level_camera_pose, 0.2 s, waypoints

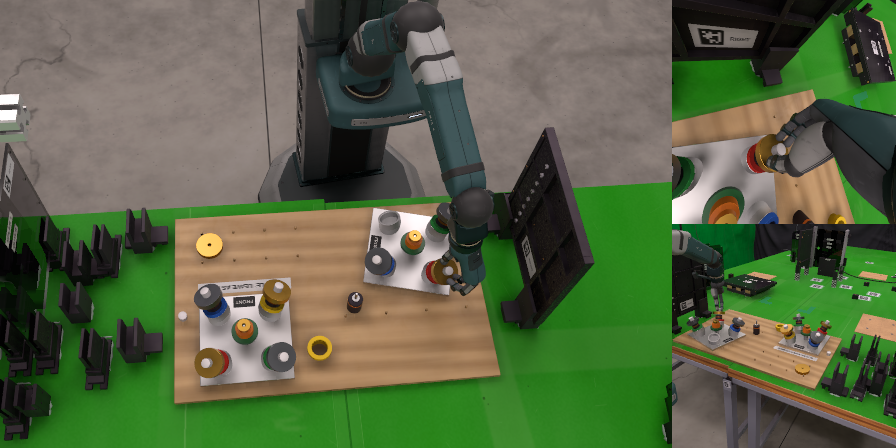R 314 1341 628, -31 91 29, 52 42 -75, 27, tips 15 26 124, 21 67 125, 4 68 126. Base. Camera 1448, 5 88 48, 100 -6 0
R578835407469591529552542425027t500500500i500500500m500500500 B500500500

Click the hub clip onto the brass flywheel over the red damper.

R579833406469591529552542425027
